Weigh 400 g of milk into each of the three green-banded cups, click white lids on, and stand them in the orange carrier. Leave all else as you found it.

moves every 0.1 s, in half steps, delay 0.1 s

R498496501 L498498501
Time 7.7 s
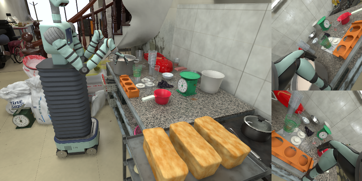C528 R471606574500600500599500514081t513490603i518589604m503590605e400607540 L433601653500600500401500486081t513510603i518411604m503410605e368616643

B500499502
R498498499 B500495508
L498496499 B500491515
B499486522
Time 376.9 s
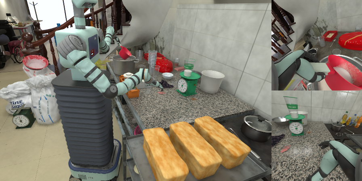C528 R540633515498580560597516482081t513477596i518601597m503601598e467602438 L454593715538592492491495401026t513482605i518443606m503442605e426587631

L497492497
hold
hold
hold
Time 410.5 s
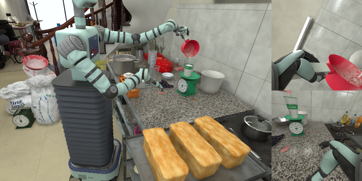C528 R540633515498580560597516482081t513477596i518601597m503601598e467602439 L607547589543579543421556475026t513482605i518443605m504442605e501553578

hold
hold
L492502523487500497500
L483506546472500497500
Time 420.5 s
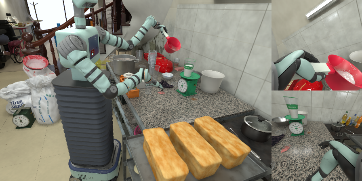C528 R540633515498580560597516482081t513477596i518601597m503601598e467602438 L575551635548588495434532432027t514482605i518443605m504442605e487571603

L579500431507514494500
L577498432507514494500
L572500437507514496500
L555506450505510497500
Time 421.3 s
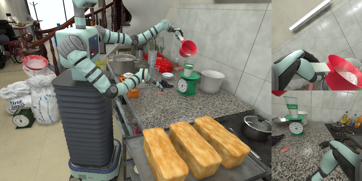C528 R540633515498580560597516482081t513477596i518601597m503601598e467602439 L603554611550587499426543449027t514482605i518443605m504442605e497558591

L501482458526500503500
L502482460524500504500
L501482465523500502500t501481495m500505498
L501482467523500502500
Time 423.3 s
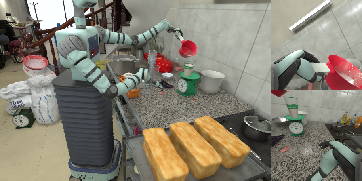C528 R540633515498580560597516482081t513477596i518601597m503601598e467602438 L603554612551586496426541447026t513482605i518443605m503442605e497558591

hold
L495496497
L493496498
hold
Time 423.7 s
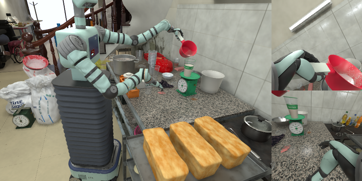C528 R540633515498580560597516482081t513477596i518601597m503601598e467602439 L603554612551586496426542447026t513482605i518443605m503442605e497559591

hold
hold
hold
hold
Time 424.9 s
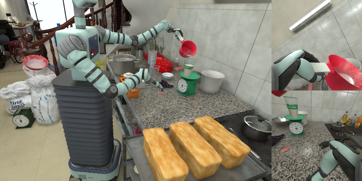C528 R540633515498580560597516482081t513477596i518601597m503601598e467602439 L603554612551586496426542447026t513482605i518443605m503442605e497559591

L483472507498498501500
L461480525497494503500
L438496546495490503500e478536533
L419508563495486503500
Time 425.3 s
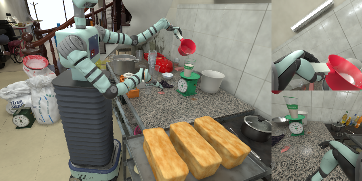C528 R540633515498580560597516482081t513477596i518601597m503601598e467602439 L599551615550587496427540445026t513482605i518443605m503442605e496560593

L409514572493484504500
L406514573491484506500
L406514573493484506500
L406514573493484506500
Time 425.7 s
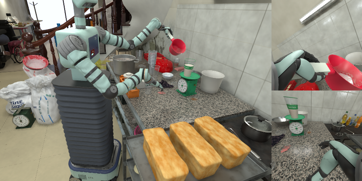C528 R540633515498580560597516482081t513477596i518601597m503601598e467602439 L580554630548588497432535435026t513482605i518443605m503442605e488571601

L406514573491484506500
L405514571491484506500
L403514571494484508500
L403514571494484508500
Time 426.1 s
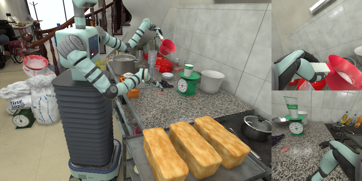C528 R540633515498580560597516482081t513477596i518601597m503601598e467602438 L562558644545589497438529427026t513482605i518443605m503442605e480579608

L403512569491484506500
L402512567491484506500e464512528
L400514568493484506500
L400514566493482506500
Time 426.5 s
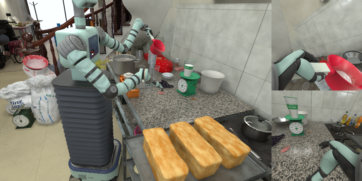C528 R540633515498580560597516482081t513477596i518601597m503601598e467602438 L539562662541591497448521418026t513482605i518443605m503442605e472583613

L400512566493482506500
L399512564492484508500
L397514563492484508500
L396514561493484506500
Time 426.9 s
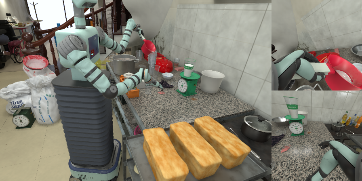C528 R540633515498580560597516482081t513477596i518601597m503601598e467602438 L517566677538592496458514411026t513482605i518443605m503442605e465585618

L396514561493484506500
L396512559493484506500
L395514557493482506500e452494531
L393514557493482506500
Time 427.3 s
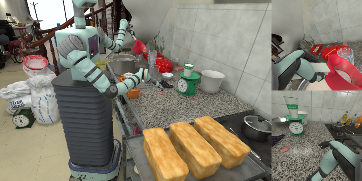C528 R540633515498580560597516482081t513477596i518601597m503601598e467601438 L494570691535594495468507406026t513482605i518443605m503442605e457585624

L393512557493484506500
L395512557494484508500
L401514555494484508500
L422516548495486514500
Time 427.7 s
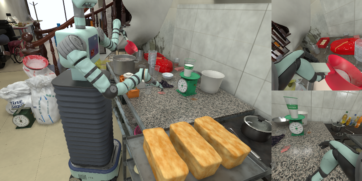C528 R540633515498580560597516482081t513477596i518601597m503601598e467602438 L471574704531595494480500402026t513482605i518443605m503442605e446582630

L446518537497486519500
L479520522501490527500
L509522510505494534500
L532522502506496538500
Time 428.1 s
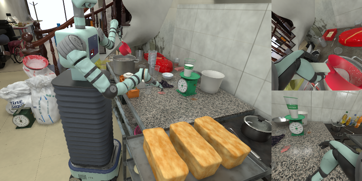C528 R540633515498580560597515482081t513477596i518601597m503601598e467602438 L459579712518598493489495401026t513482605i518443605m503442605e438578634

L546520494506498538500
L555516489507500535500
L559510488507500533500
L559504488505500534500
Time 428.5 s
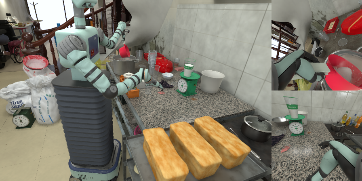C528 R540633515498580560597516482081t513477596i518601597m503601598e467602438 L467584713492600497492496400026t513482605i518443605m503442605e441577634

L557500489505502534500
L547498490505502526500
L531496492503500518500
L515496494
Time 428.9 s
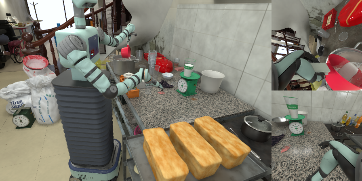C528 R540633515498580560597516482081t513477596i518601597m503601598e467602438 L480586711465594501492498400026t513482605i518443605m503442605e450572634

L499496496
L483490498500500492500e483504505
L468486502498500484500
L452478505497500474500
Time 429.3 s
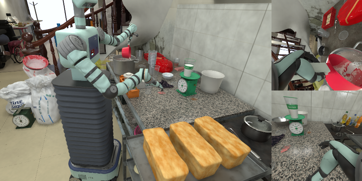C528 R540633515498580560597516482081t513477596i518601597m503601598e467602438 L481586711463593501493499400026t513482605i518443605m503442605e451571634

L441468505496500468500
L437458504496500468500
L445452504496500470500
L468468502497500482500
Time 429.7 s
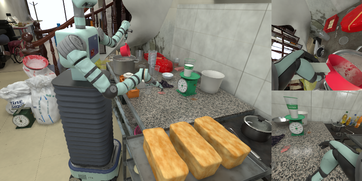C528 R540633515498580560597516482081t513477596i518601597m503601598e467601438 L470580712485599499492497400026t513482605i518443605m503442605e443574635

L489486499
hold
hold
hold
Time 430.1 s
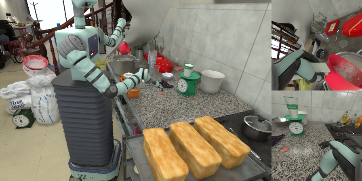C528 R540633515498580560597516482081t513477596i518601597m503601598e467601438 L467576713493600497492497400026t513482605i518443605m503442605e442573636

hold
hold
hold
hold
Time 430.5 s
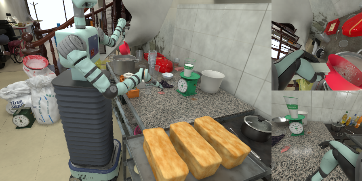C528 R540633515498580560597515482081t513477596i518601597m503601598e467601438 L467576713493600497492497400026t513482605i518443605m503442605e442573636

hold
hold
hold
hold
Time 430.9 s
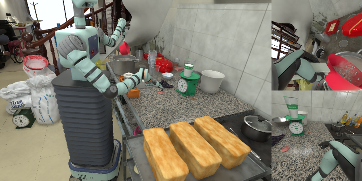C528 R540633515498580560597516482081t513477596i518601597m503601598e467601438 L467576713493600497492497400026t513482605i518443605m503442605e442573636

hold
hold
hold
hold
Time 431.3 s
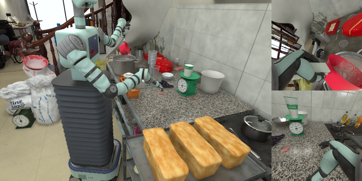C528 R540633515498580560597516482081t513477596i518601597m503601598e467601438 L467576713493600497492497400026t513482605i518443605m503442605e442573636

hold
hold
hold
hold
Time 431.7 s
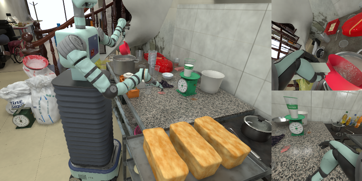C528 R540633515498580560597516482081t513477596i518601597m503601598e467601438 L467576713493600497492497400026t513482605i518443605m503442605e442573636

hold
hold
hold
hold
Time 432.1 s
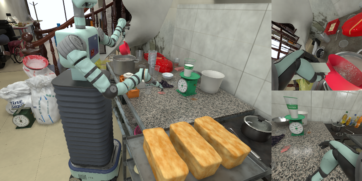C528 R540633515498580560597516482081t513477596i518601597m503601598e467601438 L467576713493600497492497400026t513482605i518443605m503442605e442573636

hold
hold
hold
hold
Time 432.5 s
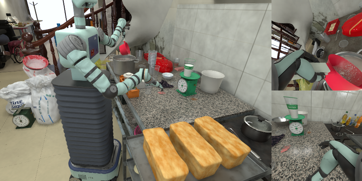C528 R540633515498580560597516482081t513477596i518601597m503601598e467601438 L467576713493600497492497400026t513482605i518443605m503442605e442573636

hold
hold
hold
hold
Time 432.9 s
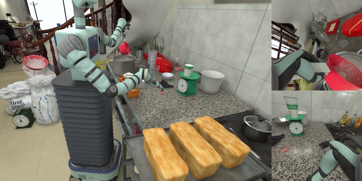C528 R540633515498580560597516482081t513477596i518601597m503601598e467601438 L467576713493600497492497400026t513482605i518443605m503442605e442573636

hold
hold
hold
hold
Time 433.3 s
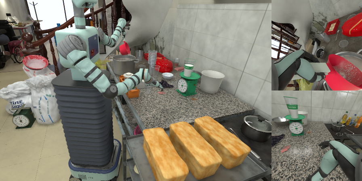C528 R540633515498580560597516482081t513477596i518601597m503601598e467601438 L467576713493600497492497400026t513482605i518443605m503442605e442573636

hold
hold
hold
hold
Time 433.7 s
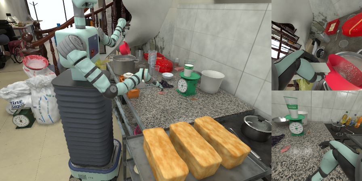C528 R540633515498580560597516482081t513477596i518601597m503601598e467601438 L467576713493600497492497400026t513482605i518443605m503442605e442573636

hold
hold
hold
R505476488 L506488492500496494500
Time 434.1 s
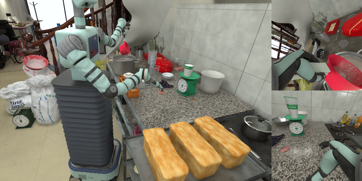C528 R540633515498580560597516482081t513477596i518601597m503601598e467601438 L467576713493600497492497400026t513482605i518443605m503442605e442573636

R513450478 L519478487502490485500
R522426465500498500500 L534470481505486478500
R528408457 L545462476505482472500
R529400453500498500500 L552456472505478464500e540500485
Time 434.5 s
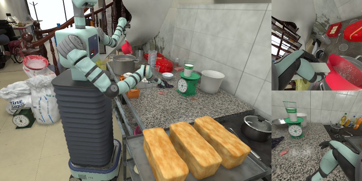C528 R543623511498580560597515482081t513477596i518601597m503601598e470598435 L472573711503600499498499400026t513482605i518443605m503442605e446574634

R529398453500498500500 L558454470504476460500e543500482
R529398455500498500500 L560454469504474460500e546500479
R528404457500498500500 L560454469506474461500
R520424466500498500500 L560454469506474461500
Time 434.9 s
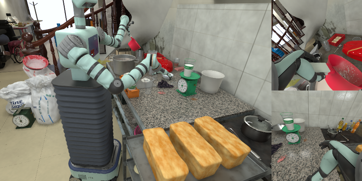C528 R550602501497580560597515484081t513477596i518601597m503601598e477588430 L486564705531595506517501401026t513482605i518443605m503442605e456574630

R512446476 L560454468506476459500
R507470486 L554458469505478464500
L547464475504480468500
L534472481504486476500
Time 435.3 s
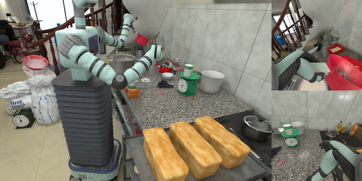C528 R554590496497580560598516484081t513477596i518601597m503601598e481581427 L500554699555582518535497406026t513482605i518443605m503442605e467574624

L521480486502490483500
L509486494
hold
L497496497502500499500
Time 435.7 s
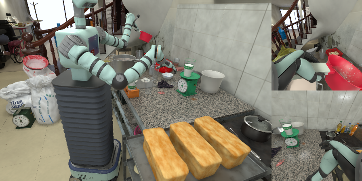C528 R554590496497580559598516484081t513477596i518601597m503601598e481581427 L507550697563574524542493410026t513482605i518443605m503442605e471574621

hold
hold
hold
hold
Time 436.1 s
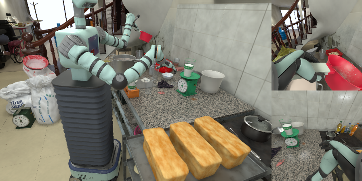C528 R554590496497580559598516484081t513477596i518601597m503601598e481581427 L507550697563574525542494410026t513482605i518443605m503442605e471574621

Lt503481495m500505499
L498496499
hold
hold
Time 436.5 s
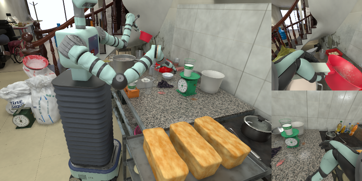C528 R554590496497580559598516484081t513477596i518601597m503601598e481581427 L507550697563574525542494410026t513482605i518443605m503442605e471574621

B500500499
B501496498
B502488495
B503479491
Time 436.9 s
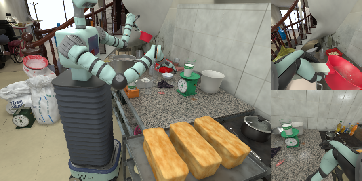C528 R554590495497580559598516484081t513477596i518601597m503601598e481581426 L507550697563574525542494410026t513482605i518443605m503443605e471574620

B504471488
B505463485
L497490488 B506456482
B507450479
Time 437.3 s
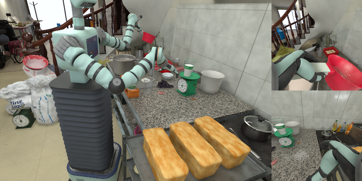C528 R554590477499580559597516481081t513477596i518601597m503601598e478581411 L515550680564574522539494408026t513482605i518443605m503443605e476574605

B508445476
B508440474
B509436473
B509434473
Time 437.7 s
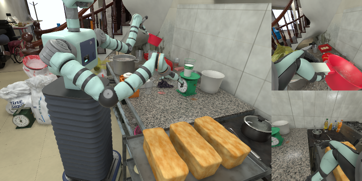C528 R553590443503580559595516474081t513477596i518601597m503601598e472581383 L528550648565574517532494405026t513482605i518443605m503443605e484574576

B509432472
B509432471
B509433471
B509435473
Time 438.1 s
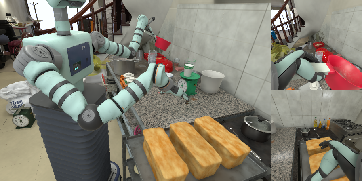C528 R548590400508580559593516465081t513477596i518601597m503601598e462581348 L541550607567574512524494403026t513482605i518443605m503443605e491574540

B508437474
B508441475
B507447477
B506453480
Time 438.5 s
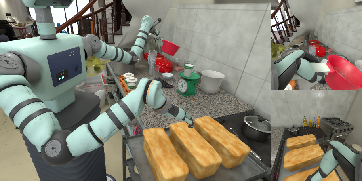C528 R540590362513580558589516458081t513477596i518601597m503601598e450581317 L550550568567574506516494401026t513482605i518443605m503443605e494574505

B506459483
B505467486
B504475490
Lt501481495m501505498 B503483493
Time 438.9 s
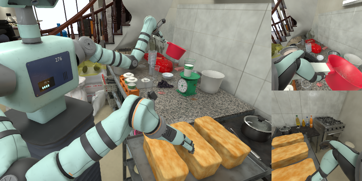C528 R532590336517580558587516453081t513477596i518601597m503601598e441581296 L554549541568574503510495401026t513482605i518443605m503443605e495574483

B501491496
hold
hold
hold
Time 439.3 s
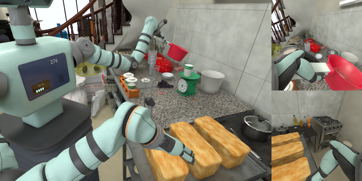C528 R530590329517580557586516452081t513477596i518601597m503601598e438581291 L555550534568574502509494401026t513482605i518443605m504442605e495574476

hold
hold
hold
hold
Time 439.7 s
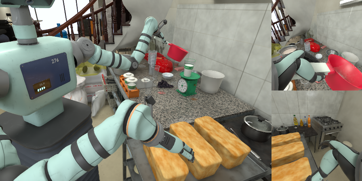C528 R531590331517580557586516452081t513477596i518601597m503601598e438581291 L555550536568574502509494401026t512482605i518443605m504442605e495574476

hold
hold
hold
hold
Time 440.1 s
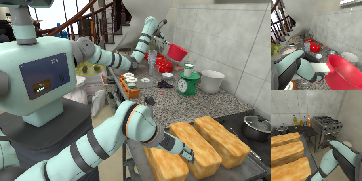C528 R531590330517580557586516452081t513477596i518601597m503601598e438581291 L555550535568574502509494401026t512482605i518443605m504442605e495574477

hold
hold
hold
hold
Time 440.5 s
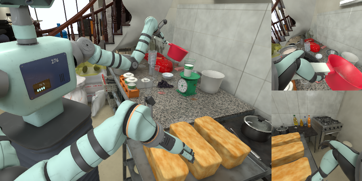C528 R531590330517580557586516452081t513477596i518601597m503601598e438581291 L555550535568574502509494401026t512482605i518443605m504442605e495574477

L491516498501498498500
L485538498501494496500
L481562499502490491500
L476582496504488491500e451582488
